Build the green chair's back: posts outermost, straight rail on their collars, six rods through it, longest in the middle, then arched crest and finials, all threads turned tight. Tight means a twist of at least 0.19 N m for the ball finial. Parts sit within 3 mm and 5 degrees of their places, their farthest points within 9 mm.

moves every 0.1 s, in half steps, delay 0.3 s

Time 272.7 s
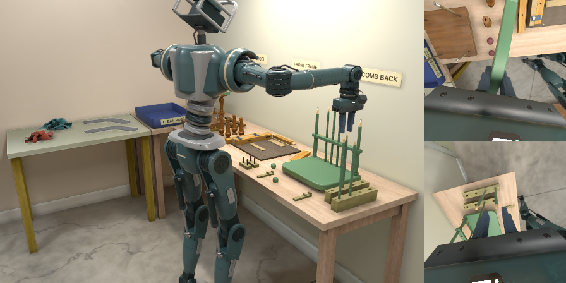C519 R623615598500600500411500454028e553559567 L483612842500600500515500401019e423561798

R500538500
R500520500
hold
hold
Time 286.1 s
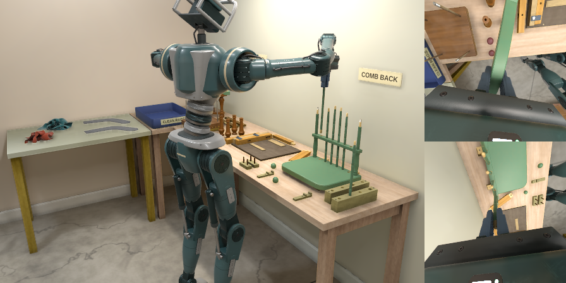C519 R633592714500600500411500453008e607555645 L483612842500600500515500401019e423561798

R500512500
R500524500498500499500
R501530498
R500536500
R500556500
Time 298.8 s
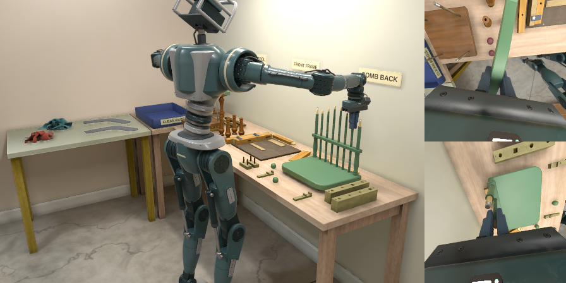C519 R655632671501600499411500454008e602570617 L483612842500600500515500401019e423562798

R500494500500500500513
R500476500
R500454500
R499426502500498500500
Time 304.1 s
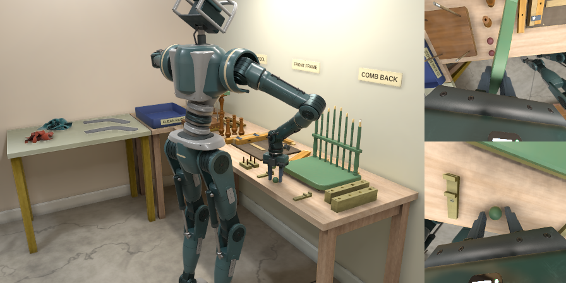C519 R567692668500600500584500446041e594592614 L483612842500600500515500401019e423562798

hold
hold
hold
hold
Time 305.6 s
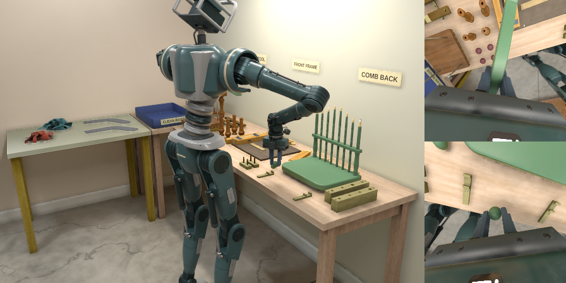C519 R567670668500600500584500446026e595582607 L502609824500600500493500400019e431561801

L576486427500528500500
L576486427500528500500e580490504
L577486428500526500500
L578486426500526500500
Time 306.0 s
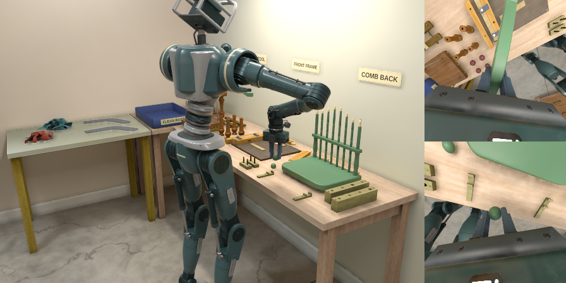C519 R567664668500600500584500446026e595579605 L519606808500600500473500404019e445562803

L578486426500526500500
L577486428500528500500
L576486430500528500500
L577486428499526497500e586486471
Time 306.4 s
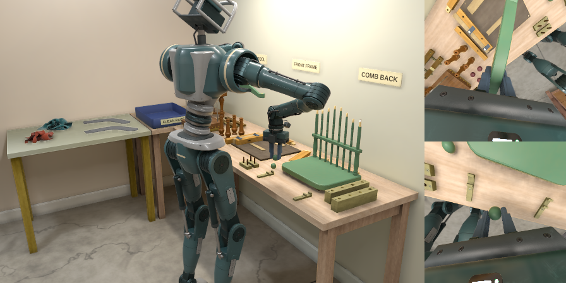C519 R567664669500600500584500446026e595580605 L537603791500600500452500412019e467560802

L575486429499526497500
L569488435500524500500
L555492448500518500500
L538492464501514498500
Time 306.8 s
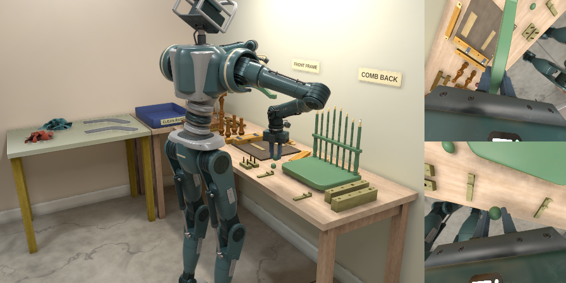C519 R567664669500600500584500446026e595579605 L552600777500600500437500422019e482559798

L518494483
L506498494
L500500500
hold
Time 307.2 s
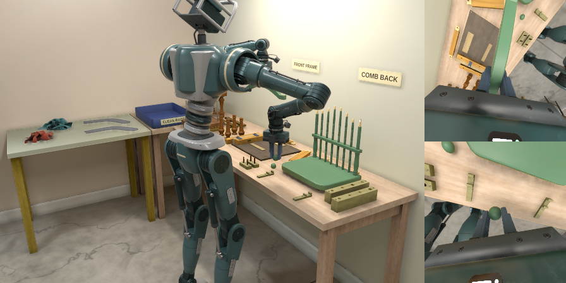C519 R567665668500600500584500446026e595579605 L564598766500600500426500432019e495557791

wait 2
B500498499
B499493496
B498486491
B497479487
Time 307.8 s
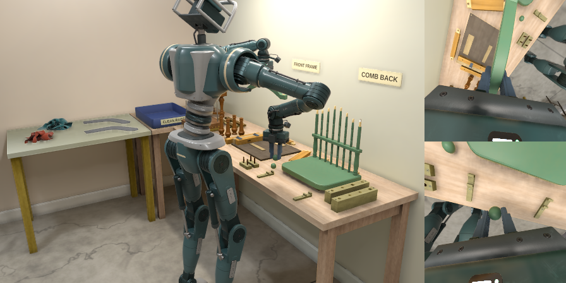C519 R567664669500600500584500446026e595579605 L565598765500600500426500433019e496557791

B496473484
B495469481
B495467480
B495467480
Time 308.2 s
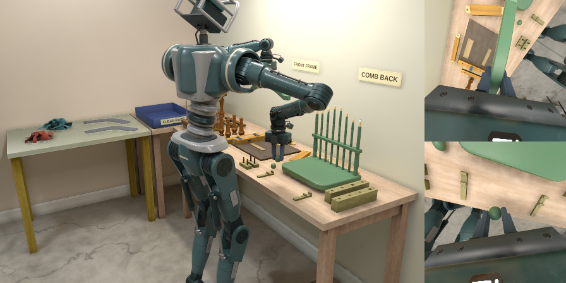C519 R570664662500600500583499444026e597579598 L569598759501600500424500435019e501557786

B495469481
B495472483
B496477486
B498484490
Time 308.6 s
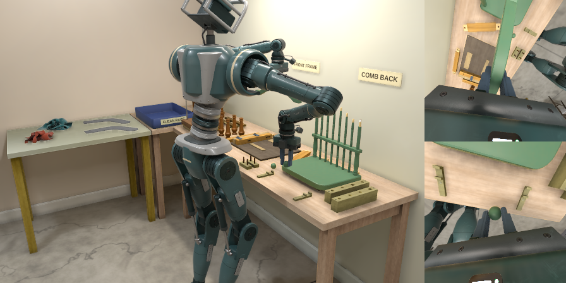C519 R576664645500600500579500439026e599579580 L582598742500600500421500439019e515557773

B499492495
B500496498
B501494496
B503487492
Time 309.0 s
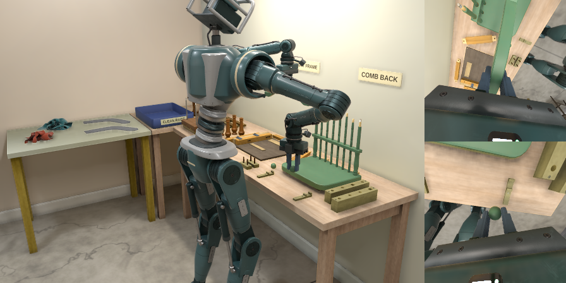C519 R581665632500600500577500436026e601579566 L590598728500600500418500443019e525557763

B504479487
B505472484
B506468481
B506466480
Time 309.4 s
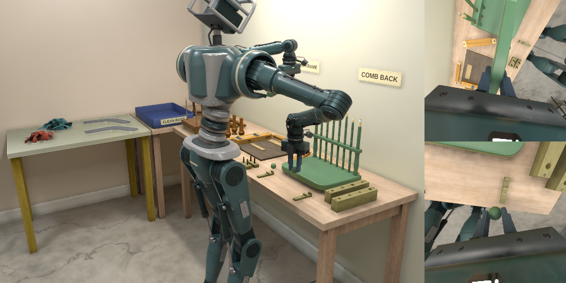C519 R583664628500600500576499435026e603579560 L594598724501600500417501444019e532557758

B506466480
B506467481
B505471483
B504476485
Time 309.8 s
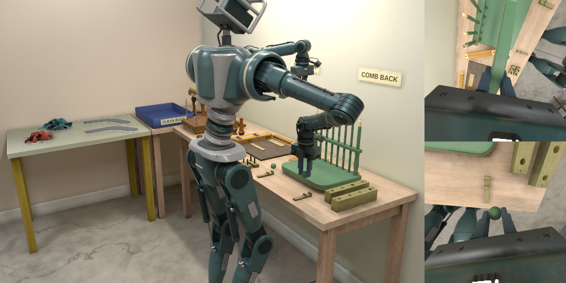C519 R592664613500600500572500430026e607579544 L608598709500600500414500449019e548557746

B503482489
B502489493
hold
hold
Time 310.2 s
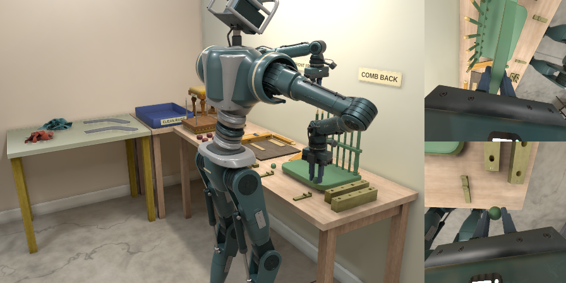C519 R598665601500600500569500427026e610579533 L619598695500600500412500453019e558557737

hold
hold
hold
hold
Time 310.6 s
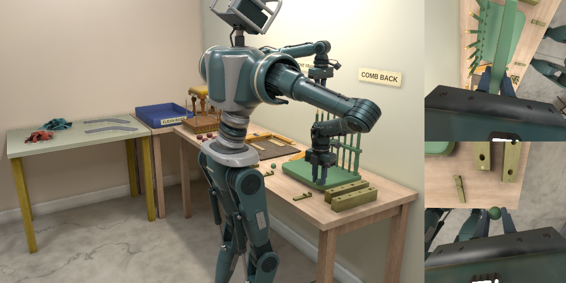C519 R599664598500600500568500426026e610579530 L621598692500600500411500454019e561557734

hold
L518500501
L540502501
L565504501
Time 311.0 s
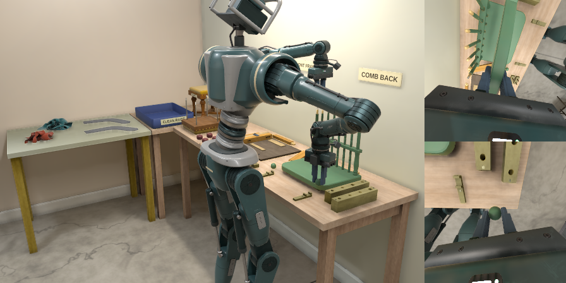C519 R599664598500600500568500426026e610579530 L621598692500600500411500454019e561557734

L579506502
L580510502
L574516501
L549526502
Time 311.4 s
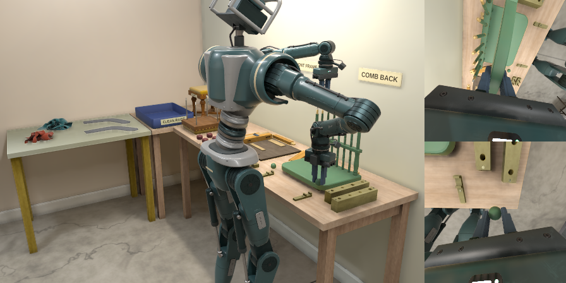C519 R599664598500600500568500426026e610579530 L629598692500600500411500454019e565557729

L522532501
L505522503
hold
hold
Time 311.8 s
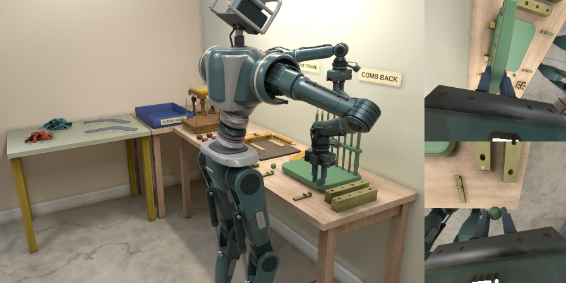C519 R599664598500600500568500426026e610579530 L643602693500600500411500454019e573557716

hold
L500502500
L500506500
L500510500
L498510499
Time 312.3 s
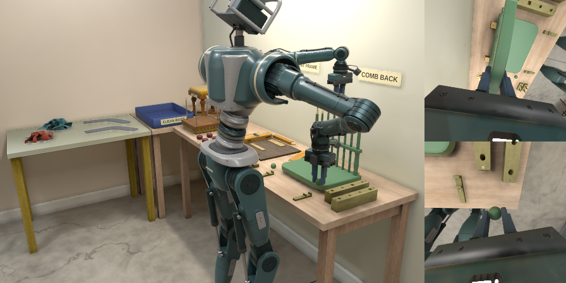C519 R599664598500600500568500426026e610579530 L644605693500600500411500454019e573558716

L500510500
L500512500
L500512500
L500512500
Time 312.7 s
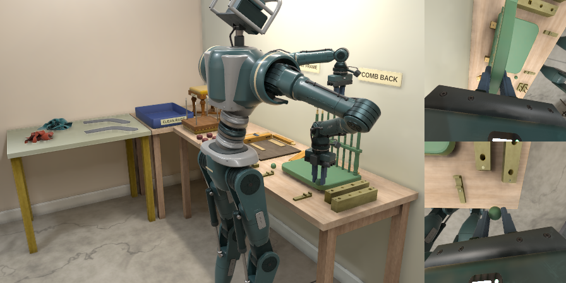C519 R599664598500600500568500426026e610579530 L644607693500600500411500454019e573560716

L500510500
L500510500
L500510500
L500510500
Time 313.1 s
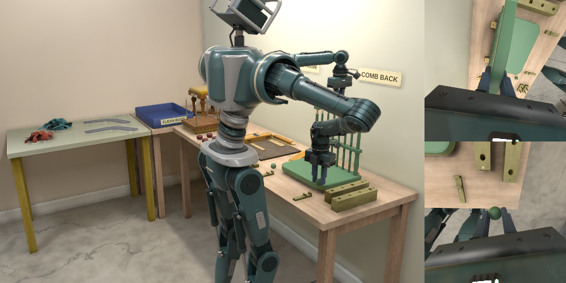C519 R599664598500600500568500426026e610579530 L644610693500600500411500454019e573561716

hold
hold
L500512500
L501522498
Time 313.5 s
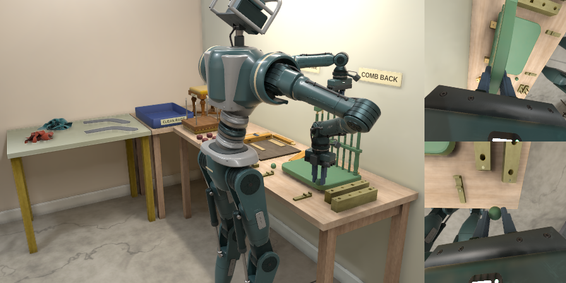C519 R599664598500600500568500426026e610579530 L644612693500600500411500454019e573562716

L501526498
L500524500e499504502
L499518502
L499518502
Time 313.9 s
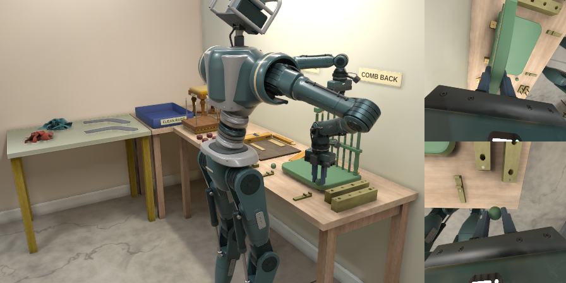C519 R599664598500600500568500426026e610579530 L644614693500600500411500454019e573563716

hold
hold
L500508500
L499502497
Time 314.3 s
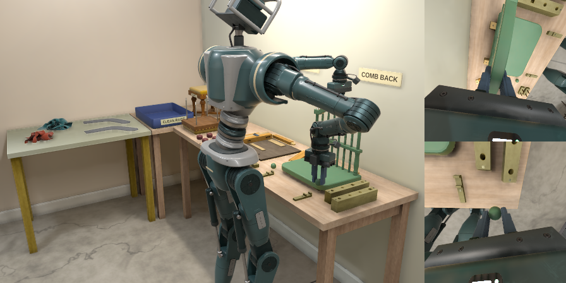C519 R599664598500600500568500426026e610579530 L644615693501600499411500454019e573563716

L499500497
L499500497502500501510
L500500500502500501507
L500500500
hold
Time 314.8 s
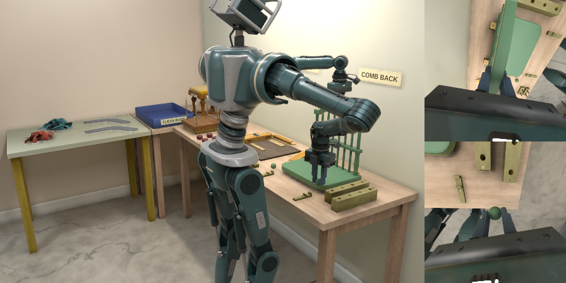C519 R599664598500600500568500426026e610579530 L644615692501600499411500454019e573563717

L500496500502500501510
L500476500
L497450501500500500511
L486426506500494500500
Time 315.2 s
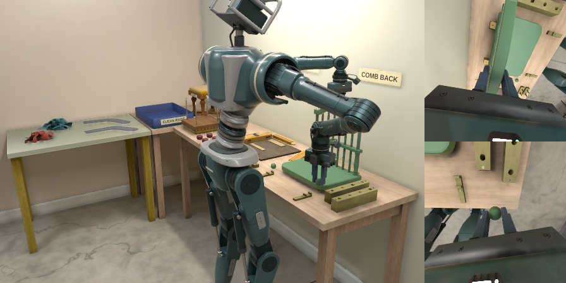C519 R599664598500600500568500426026e610579530 L644615692500600500411500454026e573563716

L468418512500486500500
L439438524500470500500
L412470537499458502500e442494587
L398488545499450502500e426502594
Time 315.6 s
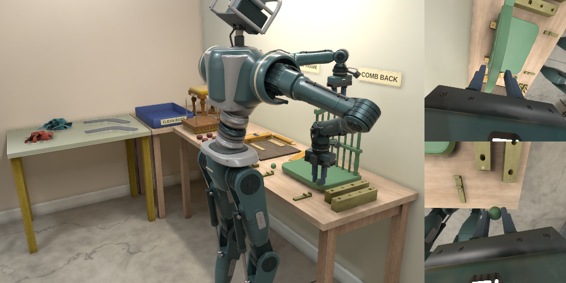C519 R599664598500600500568500426026e610579530 L643606693500600500412500452041e572558717

L397496544499448502500
L401518540499446502500
L410546536499444502500
L428572529499444502500
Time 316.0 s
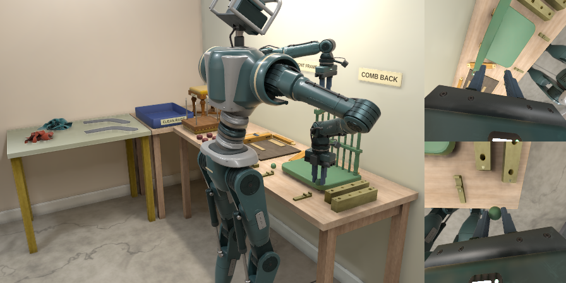C519 R599664598500600500568500426026e610580530 L626597700501600501428501430041e561556734

L442592523499446502500
L451600519499448502500
L457602517499450502500e449542523
L457602517497450501500
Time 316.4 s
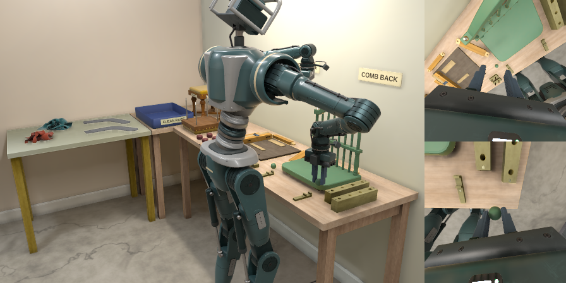C519 R599664598500600500568500426026e610579530 L608605707501600501462501408041e546562747

L457602517499450502500
L457600517500450500500
L457600517500450500500
L457600517500450500500
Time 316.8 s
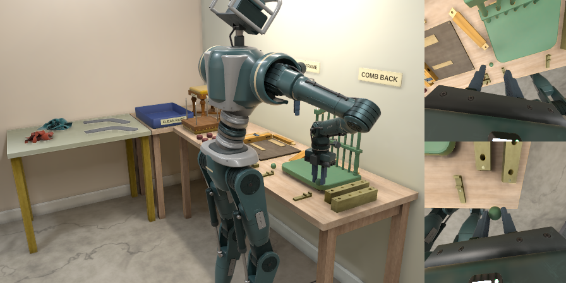C519 R599664598500600500568500426026e610579530 L597629712500600500503500400041e533574753

L457600517500450500500
L459598517500452500500e462532500
L462592516500456500500
L470572513500464500500
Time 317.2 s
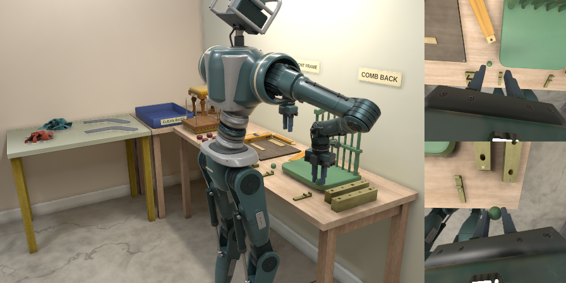C519 R599664598500600500568500426026e610579530 L588648715500600500535500406041e526581754

L476550510500474500500
L488524505500486500500
L497508501
hold
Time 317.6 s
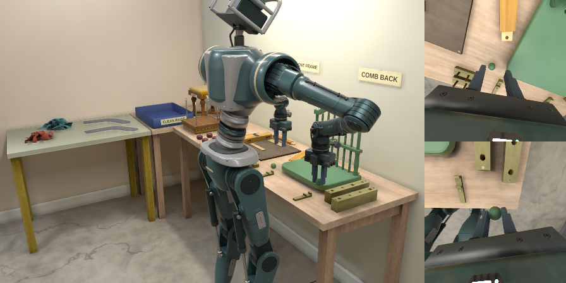C519 R599664598500600500568500426026e610579530 L580667719499600500563500422041e519588753

hold
L490516490
L479536480
L472556471498500499500
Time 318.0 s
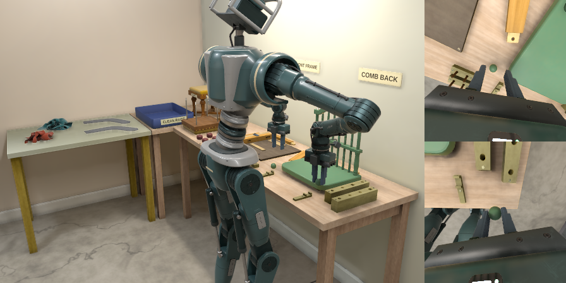C519 R599664598500600500568500426026e610579530 L579670719500600500568500426041e518590753

L471566469
L479562480
L490546490501502498500e506518489
L497526496
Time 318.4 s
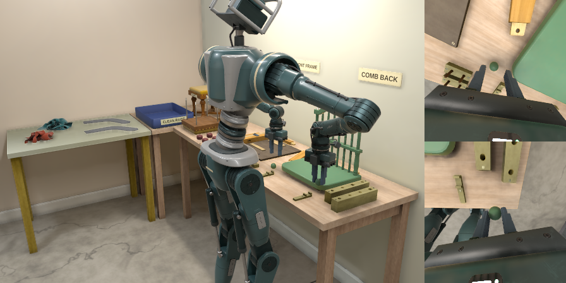C519 R599664598500600500568500426026e610579530 L574679715500600499568500426041e517593751

hold
hold
hold
L500510500
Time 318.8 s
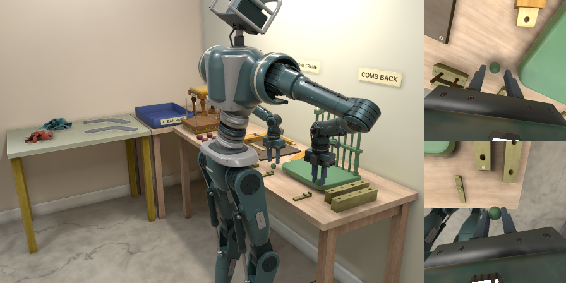C519 R599664598500600500568500426026e610579530 L572688713501600500567499426041e517597749

L499520502
L500524500
L500520500
L498514499
hold
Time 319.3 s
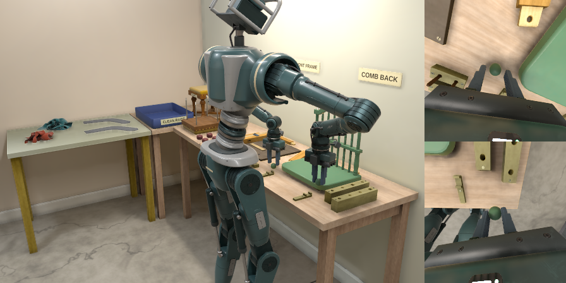C519 R599664598500600500568500426026e610579530 L572690713501600500567500426041e517598748

L500502500
L502500501500500500460
hold
hold
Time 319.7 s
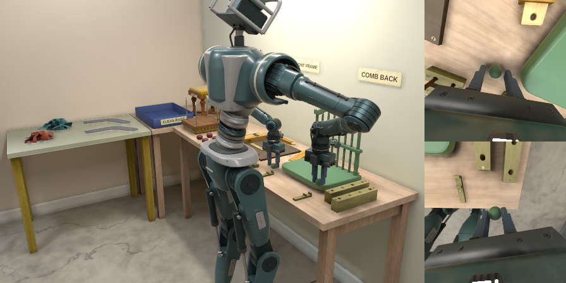C519 R599664598500600500568500426026e610579530 L572693713501600500567500426041e517600747

L500500500
hold
hold
hold
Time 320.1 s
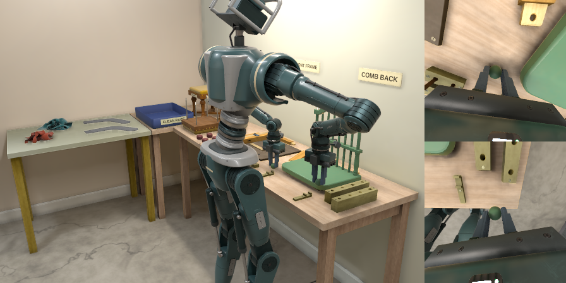C519 R599664598500600500568500426026e610579530 L572693713500600500567500426026e518600747

hold
R510482510500484500500 L500476500
R523462521500468500500 L499448502
R536442535501450503500 L501420503500496500500
R543428542501438503500 L504404500499492502500e492458523
R550420547502430501500 L516396504499482502500e500456521
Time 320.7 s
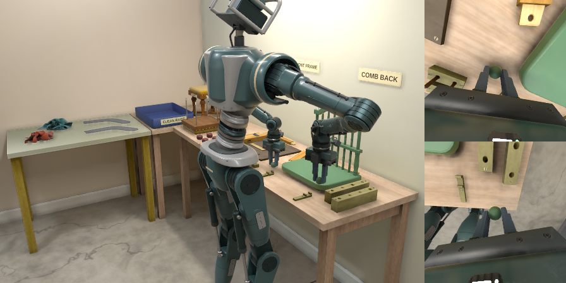C519 R601661600501600500576499435026e611578531 L572687713501600500567499426025e516598749

R550418547502428501500 L527394505499470502500e507462517
R550418547499428502500 L533396506499462502500e514468512
R550418547499428502500 L535396507502458501500
R552418546502428501500 L536396508502456501500
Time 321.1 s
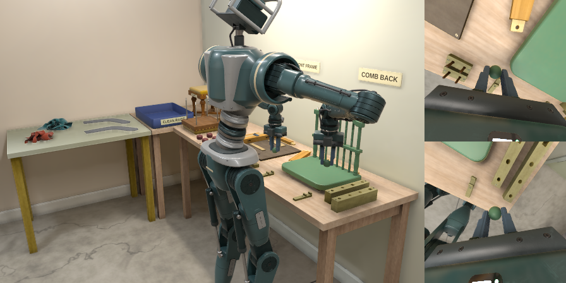C519 R610647608500600500596500472026e615574534 L574669714501600500574499433025e515591752

R550418545502428501500 L537396507500456500500
R550418545502428501500e526464544 L537396507499458502500
R550418547502426501500 L536398508499458502500
R550418547502426501500 L536398508500456500500
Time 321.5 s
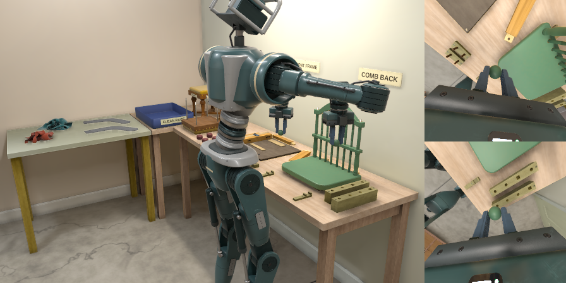C519 R622627619500600500595500531026e623567543 L583643715501600500593500463025e520583755

R550420547502428501500 L537396507500456500500e537458499
R551424548502428501500 L537396507500456500500
R551432548503426499500 L539398507502456501500
R553456554503426499500 L547406510501454503500e547444489
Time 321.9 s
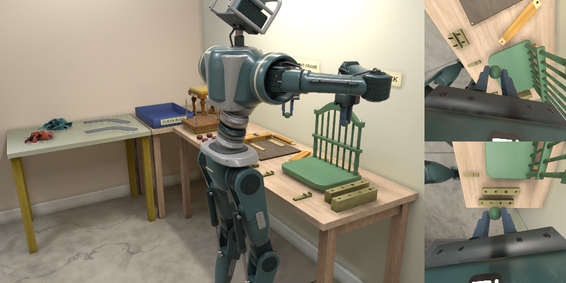C519 R632611628500600500571500571026e627562551 L590624716500600500600500490025e525578755

R553482562501428498500 L562422511500450500500e549428485
R555512571501428498500 L583466515500448500500e556446476
R555532575503428499500 L594510519500448500500e561480467
R555544575502430501500 L599538519501452498500
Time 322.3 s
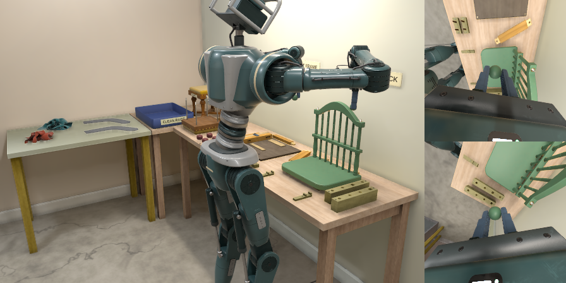C519 R644599640500600500519500598026e632556567 L601601718500600500596500529025e537563752

R552542571501434498500 L593544518501460498500
R539536558501446498500 L572538514501470498500
R528526540501462498500 L549528510501478498500
R516514520503480499500 L527518505501488498500
